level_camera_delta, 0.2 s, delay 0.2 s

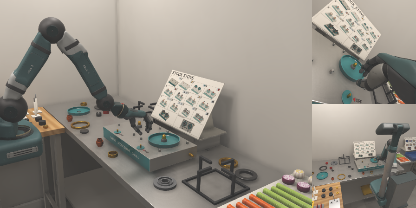R -51 541 1365, 31 94 11, 89 -33 30, 18, tips 15 30 124, 24 63 125, 6 64 125. Base. Camera 695, 0 29 96, 100 -1 0

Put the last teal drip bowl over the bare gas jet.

R500500500500500500501t500501500i500500499m500500500 B500500520
